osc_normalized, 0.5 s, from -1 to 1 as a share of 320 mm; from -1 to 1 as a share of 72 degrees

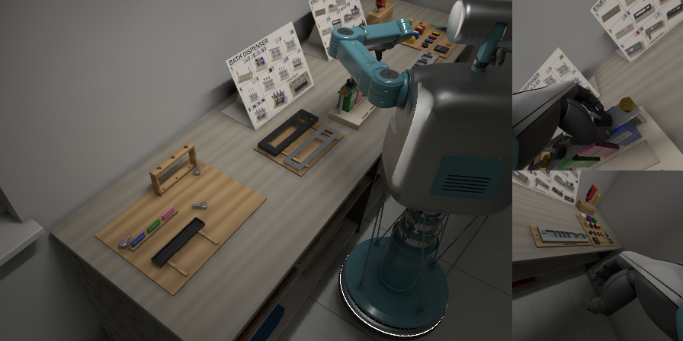R 518 -250 224, 0 0 -100, 100 -1 0, 35, tips 15 22 124, 24 72 125, 7 72 125. L 566 221 161, 0 1 -100, -42 -91 0, 35, tips 16 -22 124, 23 -72 125, 6 -71 125. Base. Camera -1045 505 1139, 69 8 -72, 12 -99 1

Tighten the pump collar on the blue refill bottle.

[0.000, 0.000, 0.000, 0.000, 0.000, 0.000, 0.26, 0.000, 0.000, 0.000, 0.000, 0.000, 0.000, 0.000, 0.000, 0.000, 0.001, 0.000, 0.001, -0.003, -0.002, -0.051, 0.41, -0.002, 0.000, 0.000, 0.001, 0.021, 0.001, 0.000, 0.009, -0.002, 0.000, 0.000, 0.000]
